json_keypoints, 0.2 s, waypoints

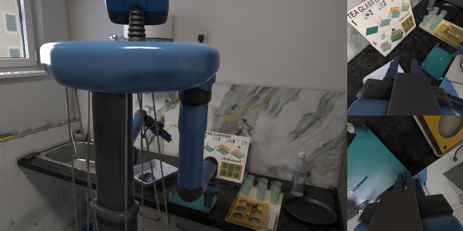R 373 -186 50, 0 0 -100, -48 -88 0, 12. L 566 151 294, 48 -58 -65, -83 -54 -13, 35. Base. Camera -803 -589 810, 86 45 -23, 47 -88 2
{"right": {"points": [373.4, -186.4, 169.7, 381.0, -172.4, 49.7, 365.6, -200.4, 49.7]}, "left": {"points": [507.7, 220.5, 372.2, 543.1, 135.9, 290.1, 588.6, 165.5, 297.5]}, "base": [0.0, 0.0, 0.000]}

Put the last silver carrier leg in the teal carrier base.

{"right": {"points": [372.4, -186.1, 160.4, 377.2, -177.4, 40.4, 367.6, -194.9, 40.4]}, "left": {"points": [507.8, 220.5, 372.2, 543.1, 135.9, 290.1, 588.7, 165.5, 297.5]}, "base": [-0.1, 0.0, 0.000]}
